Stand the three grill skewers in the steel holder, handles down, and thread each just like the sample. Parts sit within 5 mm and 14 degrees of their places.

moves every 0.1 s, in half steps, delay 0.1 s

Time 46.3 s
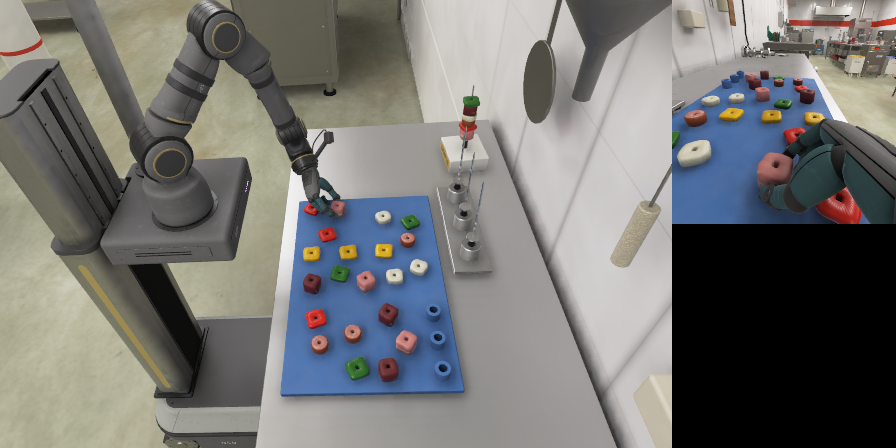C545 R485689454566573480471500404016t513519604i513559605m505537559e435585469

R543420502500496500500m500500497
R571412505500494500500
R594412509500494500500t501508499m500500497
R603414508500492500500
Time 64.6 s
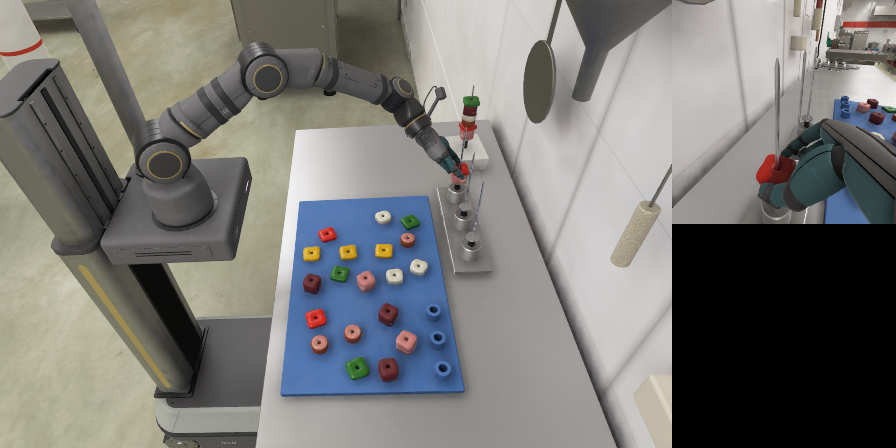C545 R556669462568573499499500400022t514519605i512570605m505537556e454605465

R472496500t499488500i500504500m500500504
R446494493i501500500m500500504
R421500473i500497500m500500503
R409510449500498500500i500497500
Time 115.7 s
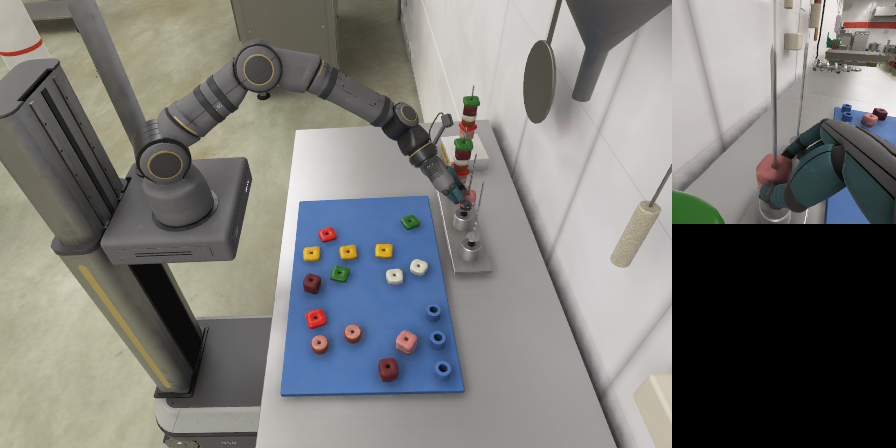C545 R555672438568573499499500400016t513520605i513559605m506538553e453602463

hold
hold
hold
R501500498t501504499i500496499
Rt499500500i500500501
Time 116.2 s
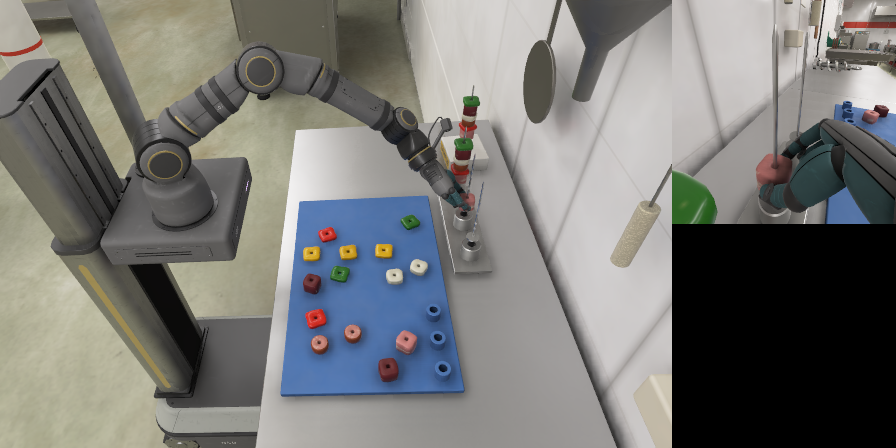C545 R555674438568573499499500400016t513520605i513559605m506538553e453603464

Rt500499500i500501500
Rt500498500i501502500
Rt500498500i500502499
Rt500497500i500503500
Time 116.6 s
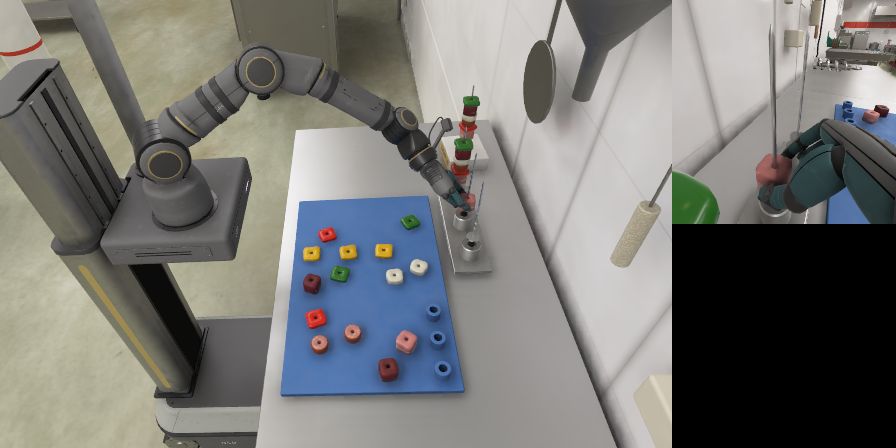C545 R556674438568573499499500400019t513518605i513561605m506538553e453603464

R498500499t500493500i500507500m500499504
R491500498i500506500m500499506
R469496497500502500500m500498506
R442492491500504500500m500500505e466462521
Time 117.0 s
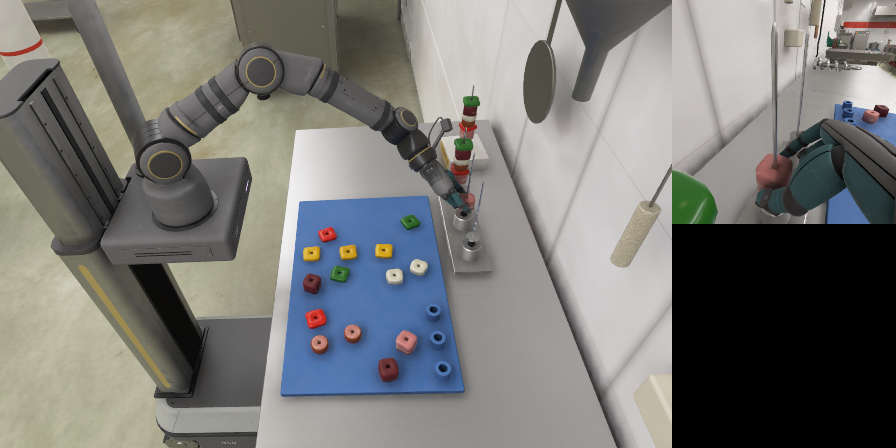C545 R555674438568573499499500400026t513513605i513566605m506537556e453603464

R425494465500516500500m500500504e465460520
R420500437500528500500
R421506417500540500500
R423508411500546500500
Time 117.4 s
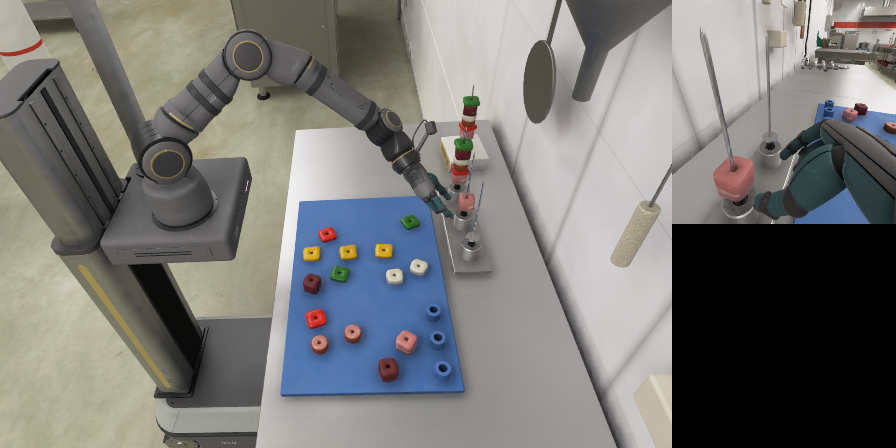C545 R544673433568573494491500400029t513511605i513568605m506536561e448597467

R419510416500550500500m500500501
R414510422502550501500
R408510430502550501500
R404510434499550502500e494492495
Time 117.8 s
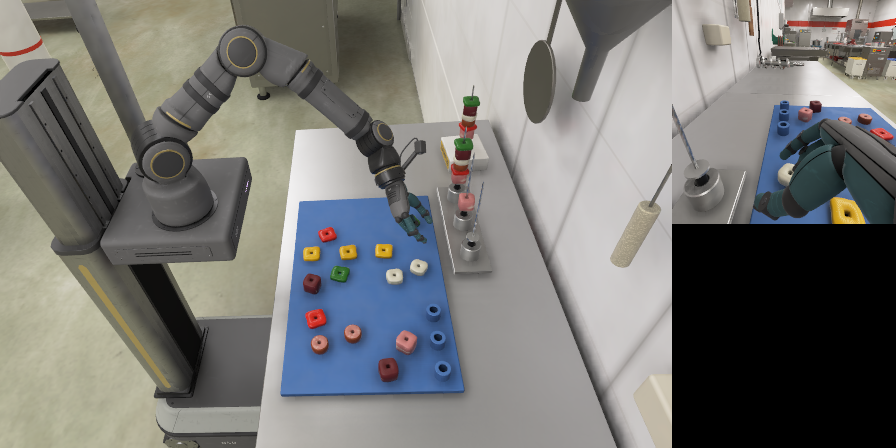C545 R530675418564573475464500407029t513510605i513568605m506536562e447594465

R400510439499548502500e494492498
R397512442499548502500e495492496
R395512448500548500500e495490490
R392512448500550500500e496490489
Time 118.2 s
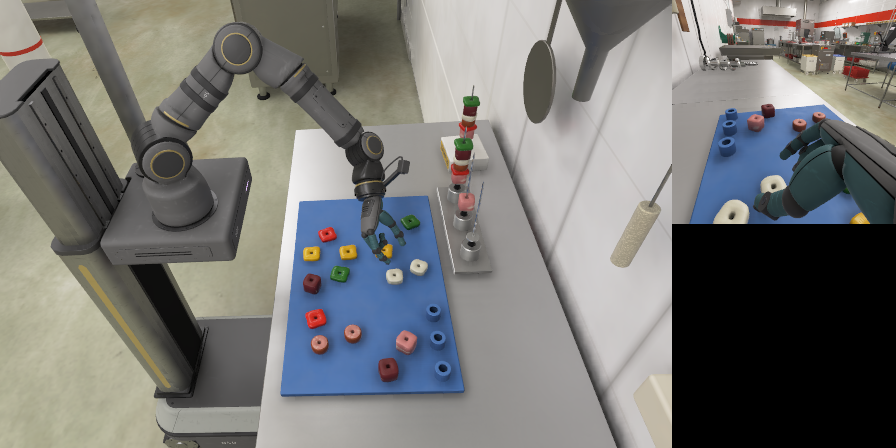C545 R512677406554573458438500421029t513510605i513568605m506536562e446592464

R389510451502550501500e496490486
R388510453502550501500
R386512456502550501500
R389512458499548502500
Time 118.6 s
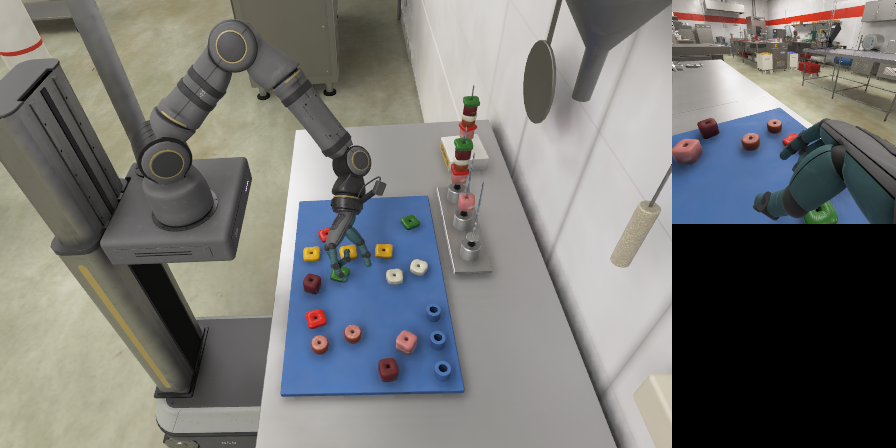C545 R492679397539573444418501443029t513510605i513568605m506536562e445590462

R402510464499542502500
R421508470499534502500
R450504481500522500500
hold
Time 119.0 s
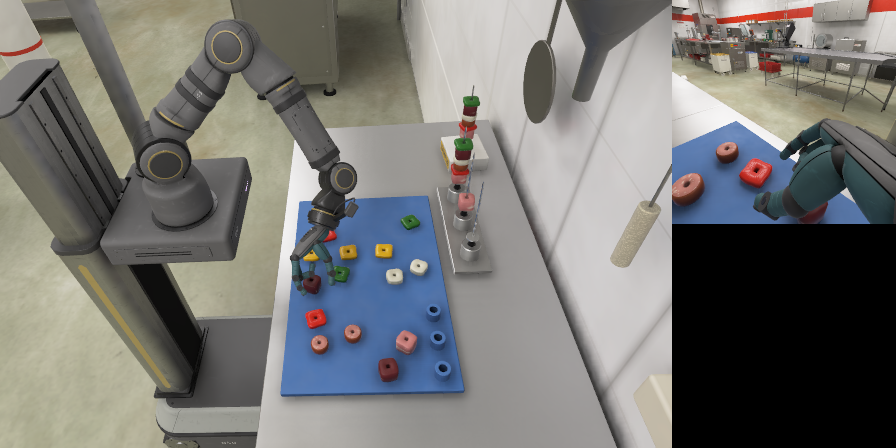C545 R474681390523573436406500466029t513510605i513568605m506536562e445589458

hold
hold
hold
R506510481
R511522465502500501500
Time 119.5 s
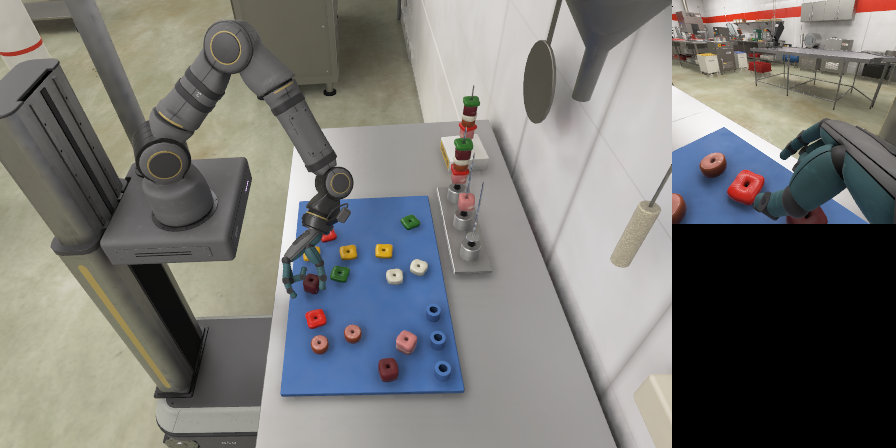C545 R471681389520573435404500471029t513510605i513568605m506536562e445589458

R513536453
R515540455e535534472
R511540465e530532473
R507536477
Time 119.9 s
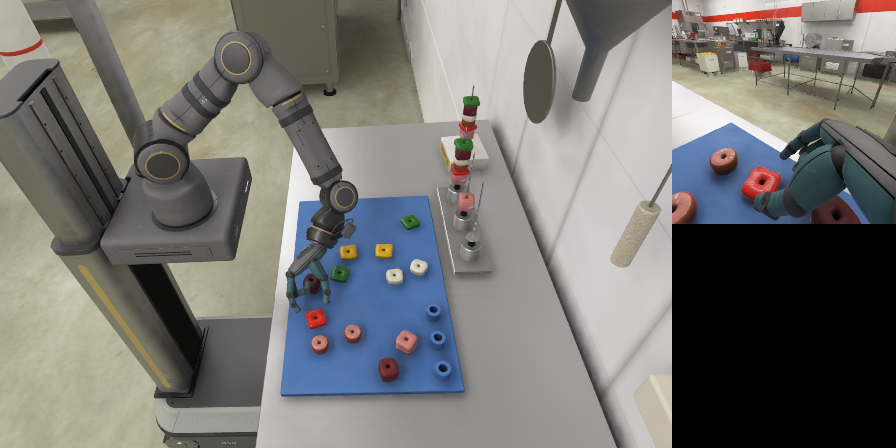C545 R473686382519574435404500471029t513510605i513568605m506536562e450594454

R503524487
R501512496
Rt499500500
Ri499500500
